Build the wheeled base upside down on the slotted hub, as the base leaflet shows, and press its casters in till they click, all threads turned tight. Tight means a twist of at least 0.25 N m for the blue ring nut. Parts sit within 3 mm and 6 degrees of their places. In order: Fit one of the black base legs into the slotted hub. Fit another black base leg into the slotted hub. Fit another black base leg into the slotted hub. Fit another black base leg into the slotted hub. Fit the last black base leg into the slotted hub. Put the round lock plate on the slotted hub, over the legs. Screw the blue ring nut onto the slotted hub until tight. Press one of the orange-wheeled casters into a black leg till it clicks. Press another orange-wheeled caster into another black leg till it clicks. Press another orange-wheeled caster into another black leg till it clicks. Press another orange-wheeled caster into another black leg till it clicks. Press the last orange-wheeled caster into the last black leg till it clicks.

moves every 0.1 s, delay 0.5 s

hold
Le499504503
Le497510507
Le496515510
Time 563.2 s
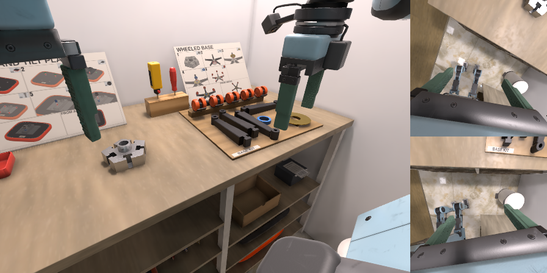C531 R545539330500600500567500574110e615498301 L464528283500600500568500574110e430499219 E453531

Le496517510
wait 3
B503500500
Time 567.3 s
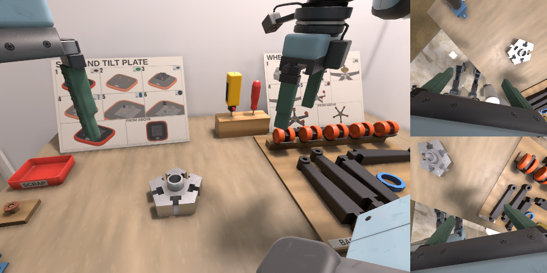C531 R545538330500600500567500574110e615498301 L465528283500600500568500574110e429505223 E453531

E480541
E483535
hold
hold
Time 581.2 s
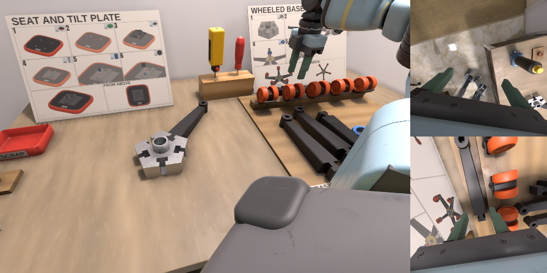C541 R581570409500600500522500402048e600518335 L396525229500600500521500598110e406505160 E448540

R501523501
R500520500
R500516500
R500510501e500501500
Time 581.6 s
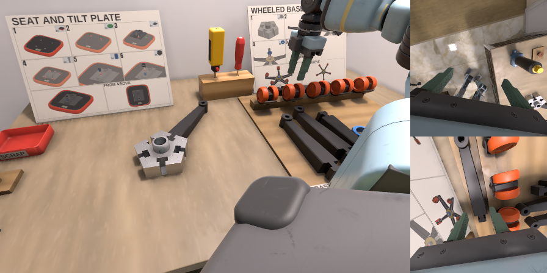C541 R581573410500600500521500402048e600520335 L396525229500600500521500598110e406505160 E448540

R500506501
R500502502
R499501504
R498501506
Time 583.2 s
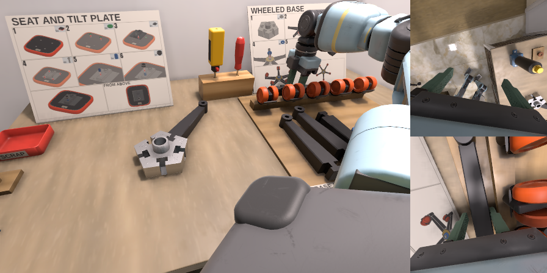C541 R585587413500600500521500402048e599527338 L396525229500600500521500598110e406506160 E448540

R500500500500500500460
hold
R499494500
R499484499
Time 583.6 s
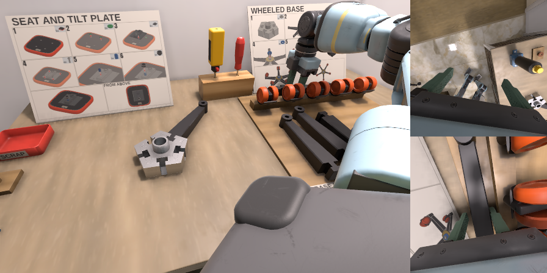C541 R585587413500600500521500402040e599527338 L396525229500600500521500598110e406506160 E448540

R495470497500497500500
R487457493500493500500
R478450489500489500500
R471448485500486500500
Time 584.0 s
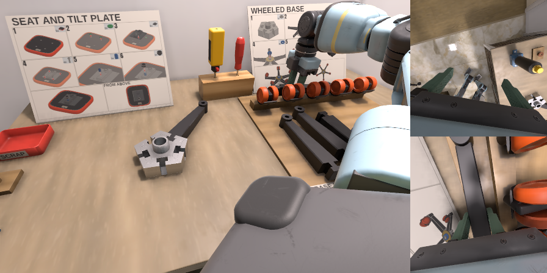C541 R585586413500600499521499402037e598527338 L396525229500600500521500598110e406505160 E448540

R464452482500482500500
R457457479500479500500
R453462477500477500500
R451464476500475500500
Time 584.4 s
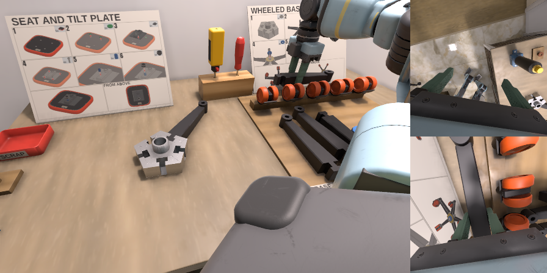C541 R580570411500600500530500405037e598519336 L396525229500600500521500598110e406505160 E448540

R450466476500475500500
R450467476500476500500
R450467476500475500500
R450467475500475500500
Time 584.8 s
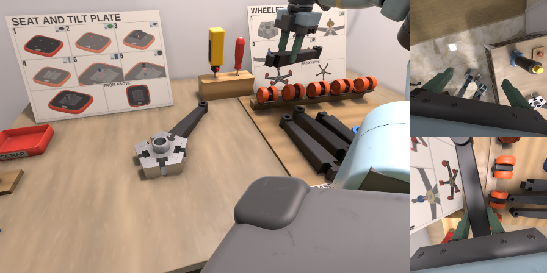C541 R563551402500600500557500418037e594509333 L396525229500600500521500598110e406505160 E448540

R449469475500475501500
R448472474499474501500
R447479474499473500500
R445489473500473500500
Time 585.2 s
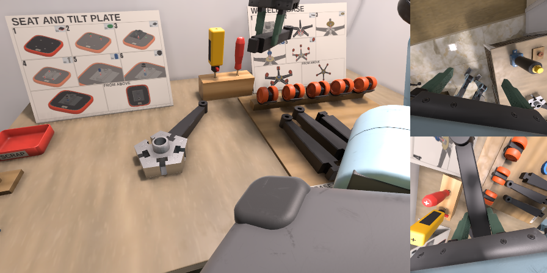C541 R542537392501600500583500444037e586499332 L396525229500600500521500598110e406505160 E448540

R445504473500473500500
R449521476500475501500e477498501
R453534478500477501500
R456541479500478501500e482512511
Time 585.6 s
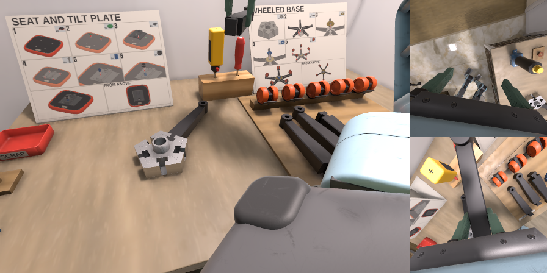C541 R519525381500600500598500479037e572491330 L396525229500600500521500598110e406506160 E448540

R457543479500478500500e481519515
R459544480500479500500e478522516
R458544480500479501500e474520513
R457544480500479501500e471522511
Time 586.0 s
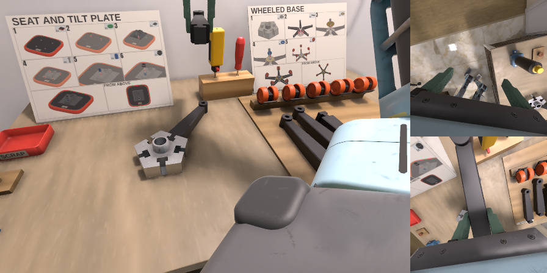C541 R497532370500600500598500517037e561489330 L396525229500600500521500598110e406505160 E448540

R460543480500481501500e470525511
R464542483500482501500e471525509
R471539487500486501500e475524507
R480536490500490501500e482523507
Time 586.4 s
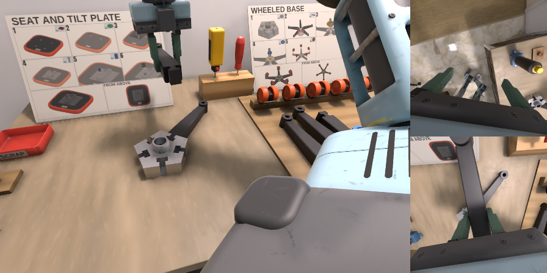C541 R479550361501600500588500548037e551497336 L396525229500600500521500598110e406505160 E448540

R488529494500494501500e490519506
R494520498
R498512499500499500500
hold
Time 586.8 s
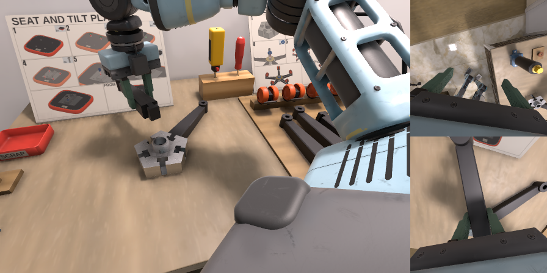C541 R463568353501600500572500570037e538508340 L396525229500600500521500598110e406505160 E448540

hold
hold
hold
R500500501
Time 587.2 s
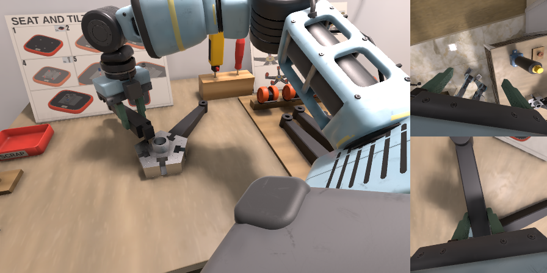C541 R460578352500600499567500574037e535513342 L396525229500600500521500598110e406505160 E448540

R500501502501498500500
R500502502501495500500
R500503501
R500504500
R500505500
R500505500
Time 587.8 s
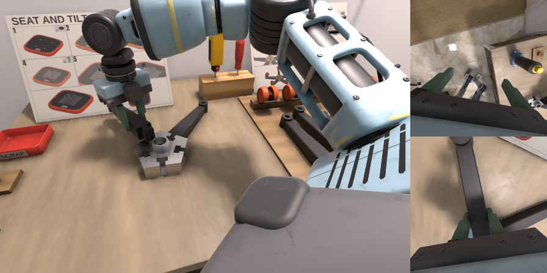C541 R460578352500600500567500574037e535513342 L396525229500600500521500598110e406505160 E448540

R500505500
R500505500
R500506500
R500505501
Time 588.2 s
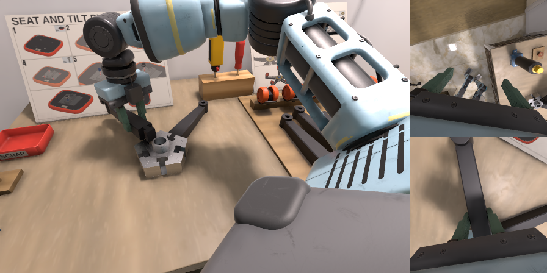C541 R460580352500600500564500577037e535514342 L396525229500600500521500598110e406505160 E448540

R500505501
R500505500
R500506500
R500506500
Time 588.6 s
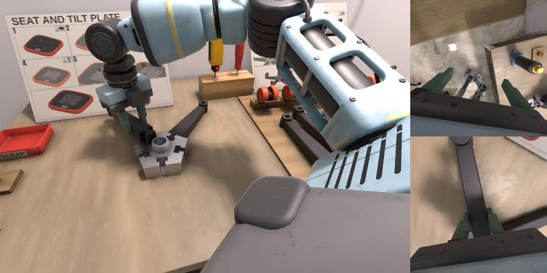C541 R460582352500600500564500577037e535515342 L396525229500600500521500598110e406505160 E448540

R500505500
R500505500
R500505500
R500505500
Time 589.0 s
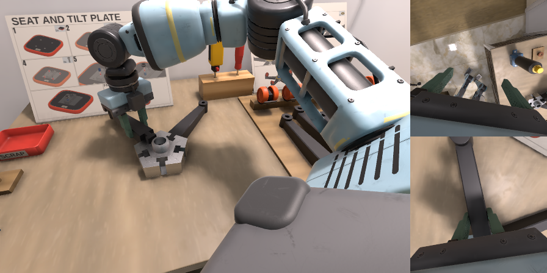C541 R460585352500600500564500577037e534516342 L396525229500600500521500598110e406505160 E448540

hold
hold
R500501500499500500511
hold
